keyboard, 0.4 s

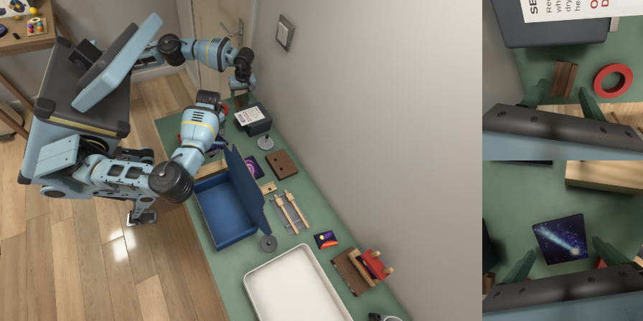R -75 765 573, 0 100 1, -70 1 -71, 110. L 46 768 812, -1 100 0, -98 -1 -19, 64. Base. Camera 814, 5 85 52, 100 -6 0

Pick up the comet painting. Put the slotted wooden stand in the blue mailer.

R> d1 f30 w1 L> f27 w1 x6
